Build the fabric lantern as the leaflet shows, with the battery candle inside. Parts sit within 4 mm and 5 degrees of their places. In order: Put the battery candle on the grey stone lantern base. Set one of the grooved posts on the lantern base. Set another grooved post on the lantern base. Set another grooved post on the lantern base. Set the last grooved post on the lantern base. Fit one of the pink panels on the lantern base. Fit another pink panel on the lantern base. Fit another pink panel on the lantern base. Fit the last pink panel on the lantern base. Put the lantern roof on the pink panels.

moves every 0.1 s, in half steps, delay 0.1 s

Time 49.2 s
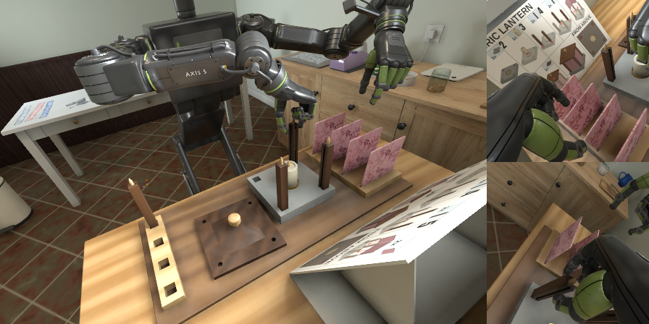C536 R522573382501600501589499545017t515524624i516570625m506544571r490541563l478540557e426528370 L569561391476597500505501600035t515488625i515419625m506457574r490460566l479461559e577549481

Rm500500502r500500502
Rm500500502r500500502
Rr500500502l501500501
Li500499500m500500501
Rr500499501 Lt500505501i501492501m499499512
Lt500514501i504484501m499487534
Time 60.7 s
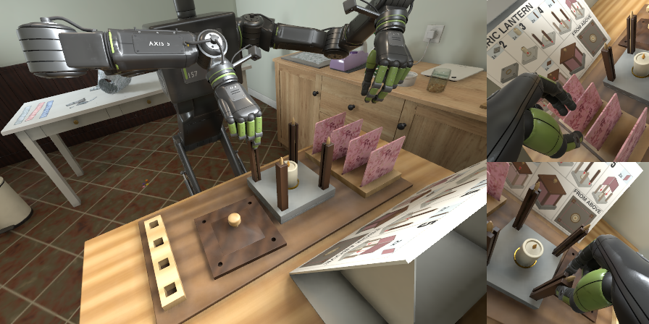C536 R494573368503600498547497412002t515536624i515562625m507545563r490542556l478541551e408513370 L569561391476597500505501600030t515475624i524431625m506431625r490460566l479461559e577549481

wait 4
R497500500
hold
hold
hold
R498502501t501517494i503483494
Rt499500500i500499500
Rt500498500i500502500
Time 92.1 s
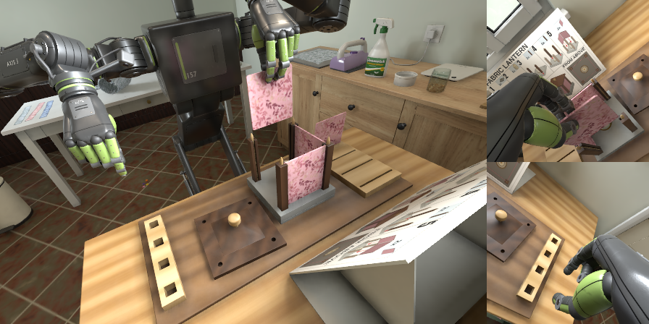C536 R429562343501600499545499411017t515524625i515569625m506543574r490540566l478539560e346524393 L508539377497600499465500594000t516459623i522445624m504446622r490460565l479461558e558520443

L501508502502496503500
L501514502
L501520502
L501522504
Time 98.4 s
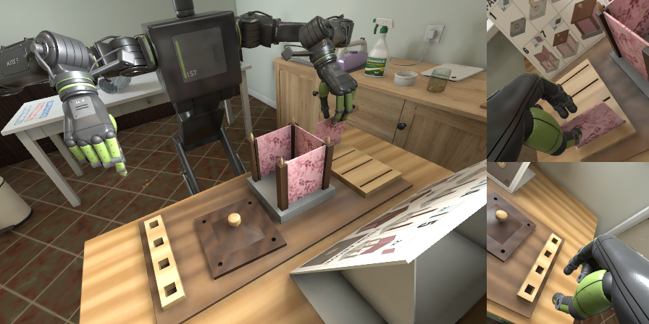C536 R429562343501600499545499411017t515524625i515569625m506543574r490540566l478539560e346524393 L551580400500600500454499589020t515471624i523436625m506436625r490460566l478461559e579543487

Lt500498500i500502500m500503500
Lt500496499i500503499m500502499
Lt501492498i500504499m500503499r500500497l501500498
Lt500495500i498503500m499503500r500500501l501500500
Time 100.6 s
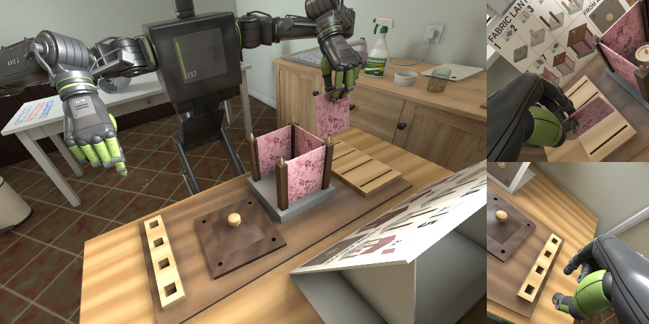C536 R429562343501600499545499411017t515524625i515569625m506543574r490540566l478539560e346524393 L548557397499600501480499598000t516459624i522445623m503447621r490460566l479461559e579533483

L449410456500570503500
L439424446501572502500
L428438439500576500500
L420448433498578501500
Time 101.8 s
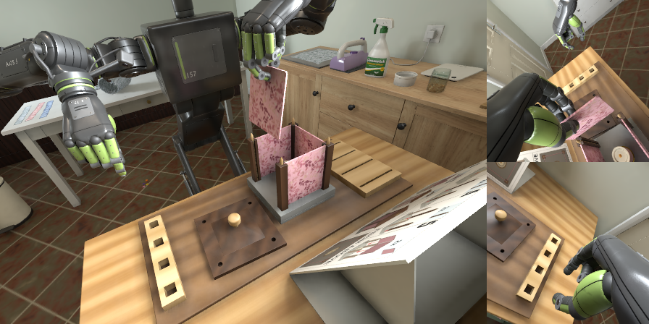C536 R428562343501600499545499411017t515524625i515569625m506543574r490540566l478539560e346524393 L504533358498600504592501538000t516459624i522445623m503447621r490460566l479461559e539517429

L499526498498502501500
L501510502
L502502503
hold
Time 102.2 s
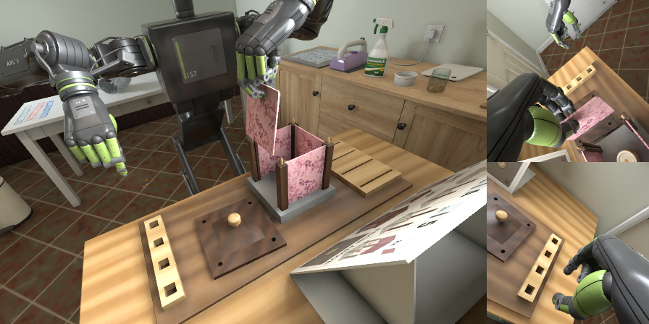C536 R429562343501600499545499411017t515524625i515569625m506543574r490540566l478539560e347524392 L503538356497600504594501535000t516459624i522445623m503447621r490460566l479461559e537520427

hold
hold
hold
hold
hold
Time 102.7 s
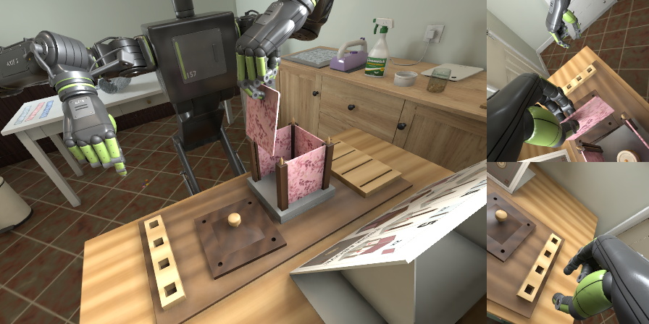C536 R429562343501600499545499411017t515524625i515569625m506543574r490540566l478539560e346524393 L502539356498600504594501535000t516459624i522445623m503447621r490460566l479461559e537520427

L502498506
hold
hold
hold
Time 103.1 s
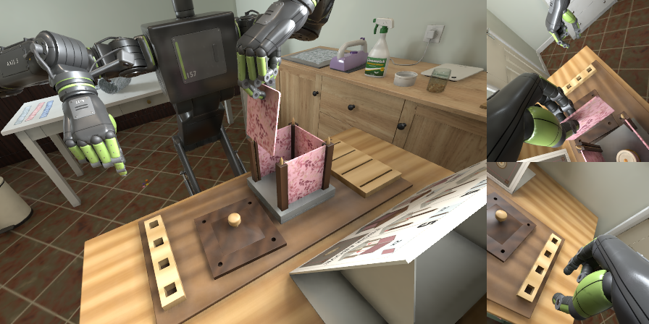C536 R429562343501600499545499411017t515524625i515569625m506543574r490540566l478539560e346524393 L503539356498600504594501535000t516459624i522445623m503447621r490460566l479461559e537520427

L497498502506500485500
L493498500514500472500
L491498502510500480500e453462488
L497502502e487484500
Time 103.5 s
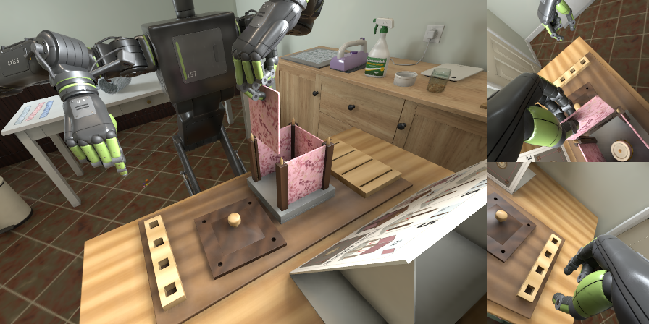C536 R429562343501600499545499411017t515524625i515569625m506543574r490540566l478539560e346524393 L502539356510599510593488535000t516459624i522445623m503447621r490460566l479461559e531516425

L505510504499498498500
L504514505
L502520506500500500500
L499522506
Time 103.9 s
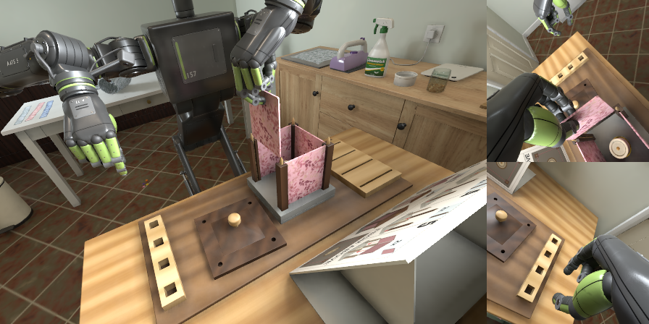C536 R429562343501600499545499411017t515524625i515569625m506543574r490540566l478539560e347524392 L502542356511599510593486535000t516459624i522445623m503447621r490460566l479461559e531515426

L500524503
L500522503
L501512504
L501502504
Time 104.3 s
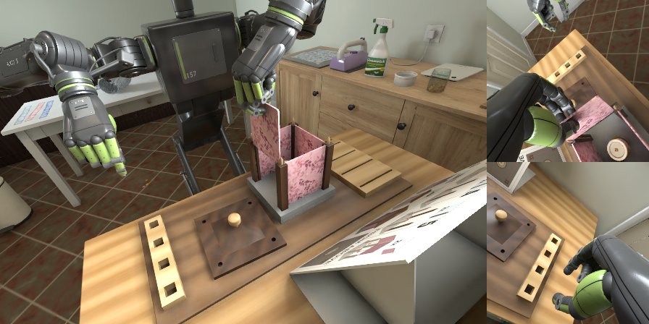C536 R429562343501600499545499411017t515524625i515569625m506543574r490540566l478539560e346524393 L502547356511599510593486535000t516459624i522445623m503447621r490460566l479461559e534519426

hold
hold
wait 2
L502522503
L502546503
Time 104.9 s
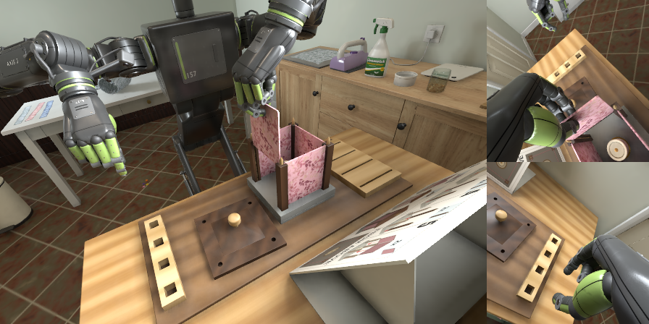C536 R429562343501600499545499411017t515524625i515569625m506543574r490540566l478539560e346524393 L502547356511599510593486535000t516459624i522445623m503447621r490460566l479461559e534519426

L502566503
L501576504e518540504
L500580503
L501576504500500500500
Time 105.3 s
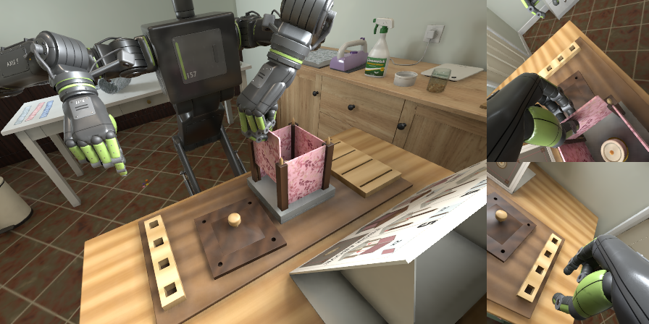C536 R429562343501600499545499411017t515524625i515569625m506543574r490540566l478539560e347524393 L502563356511599511593486535000t516459624i522445623m503447621r490460566l479461559e538527427

L500562503
L501544502
L501522504
L501506504
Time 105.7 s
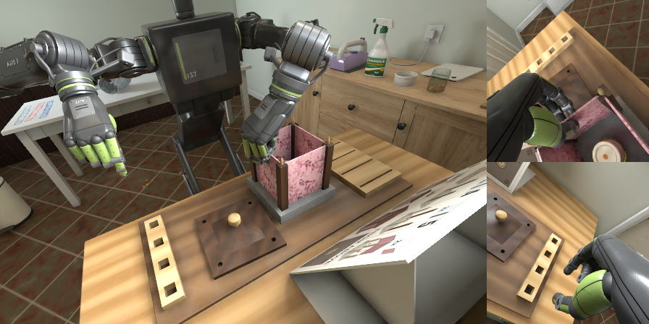C536 R429562343501600499545499411017t515524625i515569625m506543574r490540566l478539560e346524393 L502575356511599511593486535000t516459624i522445623m503447621r490460566l479461559e539535427

hold
hold
Lt501492497i500504498m500503498
L502502503t500497499i500501499m500501499
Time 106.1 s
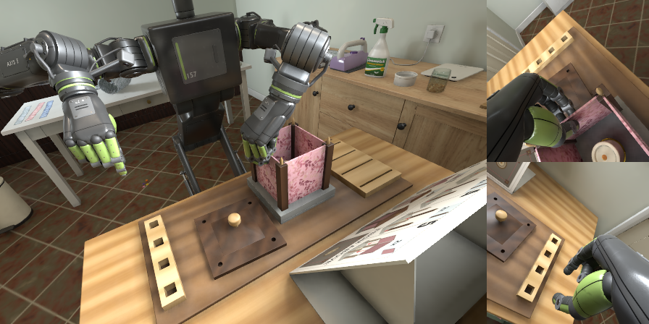C536 R429562343501600499545499411017t515524625i515569625m506543574r490540566l478539560e346524393 L502575356511599511593486535000t516459624i522445623m503447621r490460566l479461559e539536428

Lt500501500i500499500m500499500
Lt500502500i500497501m500497501
hold
Li500499500
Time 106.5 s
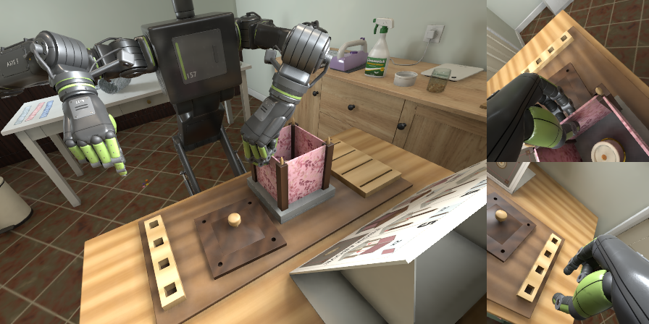C536 R429562343501600499545499411017t515524625i515569625m506543574r490540566l478539560e347524392 L502576356511599511593486535003t516462624i522443623m503445621r490460566l479461559e540536428

L500494503t500508500i500494500m499494501
L500476503t499522500i501480502m500479503
L500456503t499524500i501477502m501477503
L500444503498496501500i501484501
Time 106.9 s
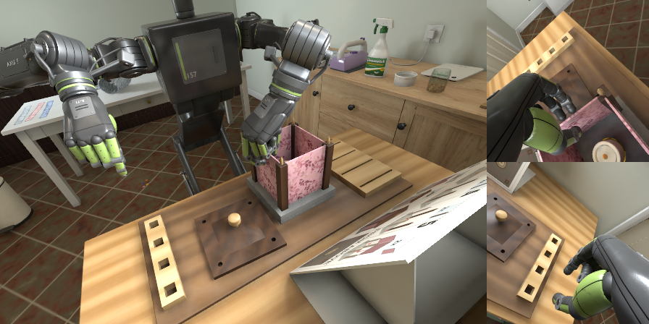C536 R429562343501600499545499411017t515524625i515569625m506543574r490540566l478539560e346524393 L502571356511599511593486535037t516479624i523426625m503428624r490460566l479461559e539534427

L497444500498490501500t500509500i501493500m503492501
L489454489500484503500
L476472475498476504500m502498501
L464504462494462505500
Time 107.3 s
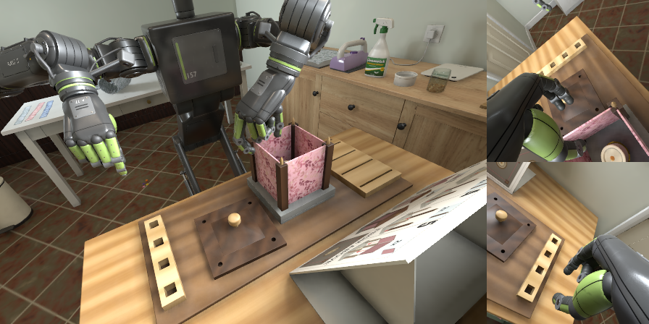C536 R429562343501600499545499411017t515524625i515569625m506543574r490540566l478539560e346524393 L499562353508599511588488546053t515488624i524420625m506420625r490460566l479461559e537529426

L458530452491448505500e489514496
L449554443488434504500i500499500e488520494
Re500498500 L445570441486426505500e481526492
L447576447486436505500e471524489
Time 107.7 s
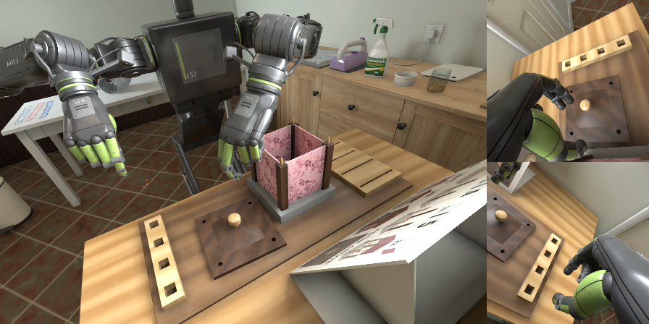C536 R429562343501600499545499411017t515524625i515569625m506543574r490540566l478539560e347524393 L490571342502600507563493577054t516488624i524419625m506419625r490460566l479461559e535532425

L456572456487452503500e462512484
L474562472491472502500
L489548489
L499524498
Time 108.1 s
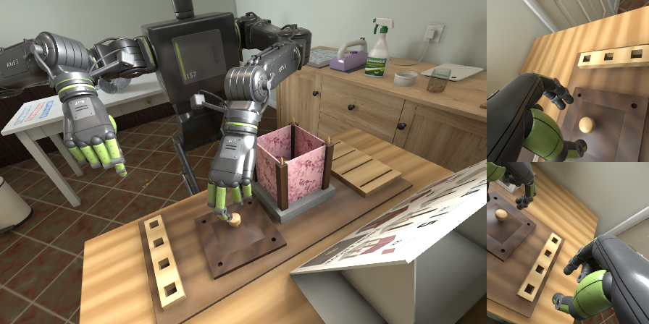C536 R429562343501600499545499411017t515524625i515569625m506543574r490540566l478539560e346524393 L482586334499600501537499593054t516488624i524419625m506419625r490460566l479461559e528536423

L502508503499500498500
L501500504
hold
L500500503t499495500i500505500m500505500
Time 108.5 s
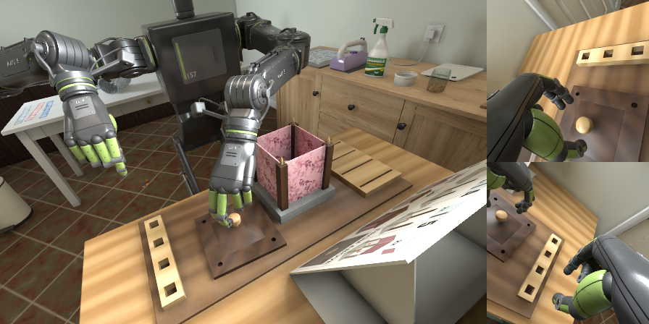C536 R429562343501600499545499411017t515524625i515569625m506543574r490540566l478539560e347524392 L482588333499600501537500593054t516488624i524419625m506419625r490460566l479461559e528537422

L500516503
L500534503t500495500i500505500m500505500
L501540504t500496500i500505500m500505500
L501536504t500496500m500504500
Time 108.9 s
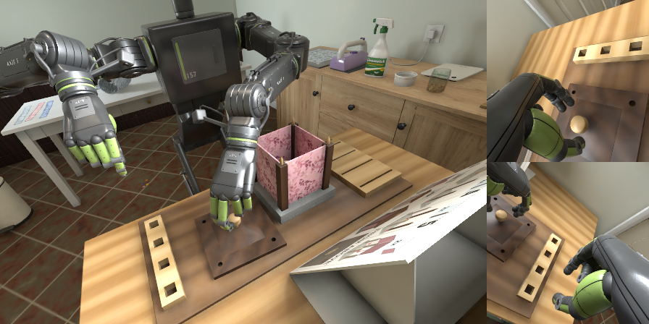C536 R429562343501600499545499411017t515524625i515569625m506543574r490540566l478539560e347524393 L481593333499600501537500593044t515483624i524424625m506424625r490460566l479461559e527540422

L501518502t500496500i500504500
L500504503i500501500m500502499
Lt501491499i500504500m500505499r500500498l500500499
L501498504t500496499i500501500m500503499r500500499l501500500
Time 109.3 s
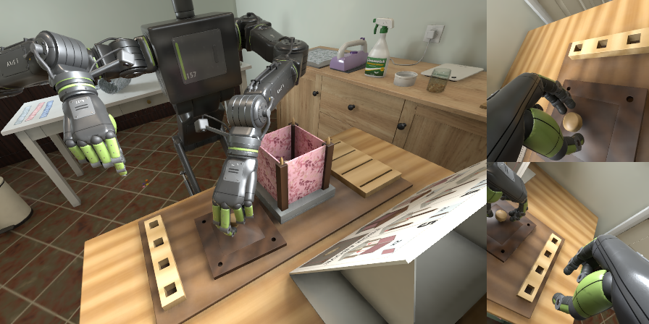C536 R429562343501600499545499411017t515524625i515569625m506543574r490540566l478539560e347524393 L481597333499600501537500593036t515479624i524428625m506428625r490460566l479461559e526543422

Lt500494500i498504501m498505501l500500499
Lt500490500i499505500m498507499
Lt500489500i499509498m498509497
Lt501487499i499509498m500509497
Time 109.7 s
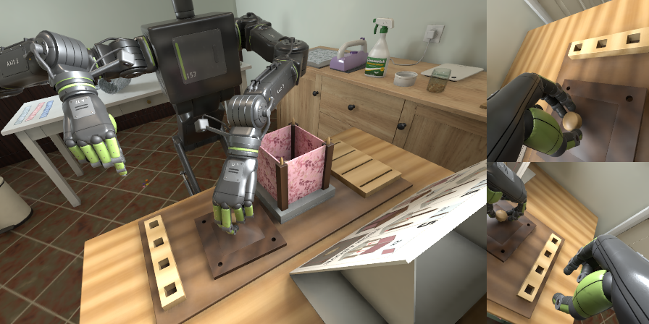C536 R429562343501600499545499411017t515524625i515569625m506543574r490540566l478539560e347524393 L482597333499600501537500593022t515471624i522433625m504435625r490460565l479461558e527543423

Lt501483496i499509497m500508496
Lm501508496
Lt499482495
hold
Lt498482495
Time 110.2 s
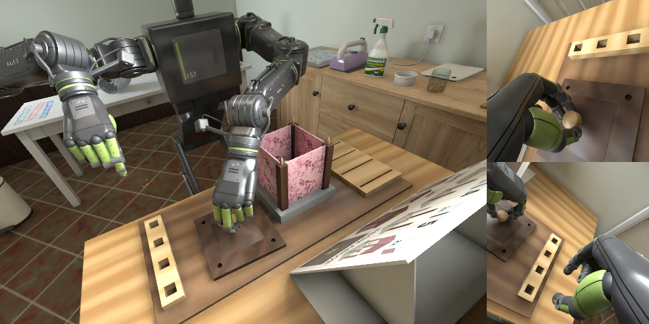C536 R429562343501600499545499411017t515524625i515569625m506543574r490540566l478539560e347524393 L482597333499600501537499593018t515469625i522434625m504438623r490460565l479461558e526543422

hold
hold
hold
hold
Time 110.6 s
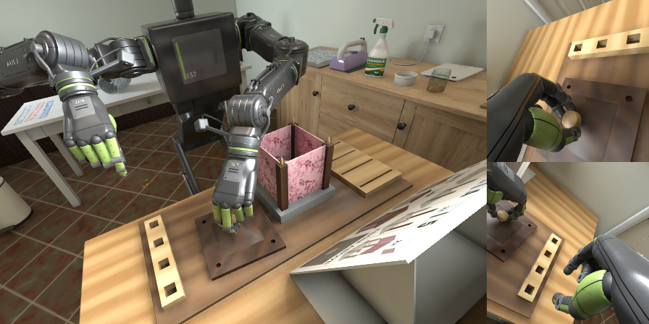C536 R429562343501600499545499411017t515524625i515569625m506543574r490540566l478539560e347524392 L482597333499600501537499593018t514468625i522434625m504437623r490460565l479461558e526543422

L501498502
hold
L500498503
hold
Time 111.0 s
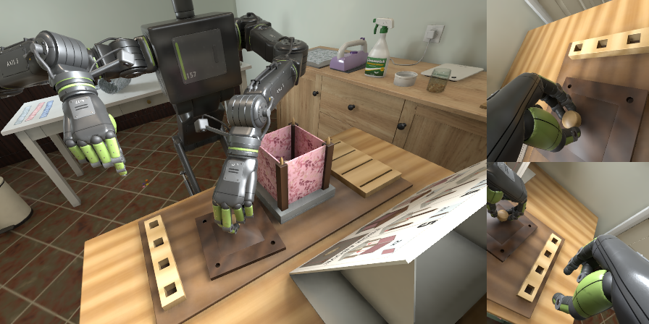C536 R429562343501600499545499411017t515524625i515569625m506543574r490540566l478539560e347524392 L482597333499600501537499593018t514468625i522434625m504437623r490460565l479461558e526543422

hold
L500474503
L502446503
L502412503500498500500e502448496
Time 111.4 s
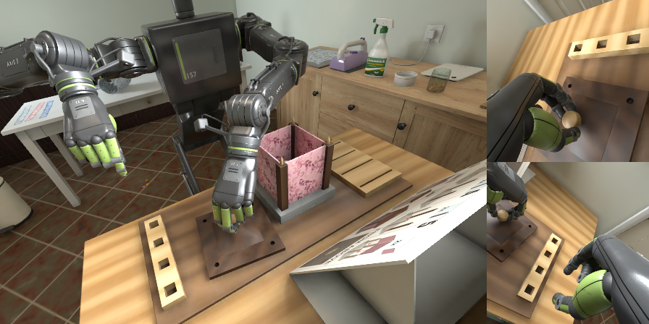C536 R429562343501600499545499411017t515524625i515569625m506543574r490540566l478539560e347524392 L481596333499600501537499593018t513468625i522434625m504437623r490460565l479461558e526542422

L504392505500496500500
L506374508500496500500
L509368511500496500500
L514366515500494500500e496426505
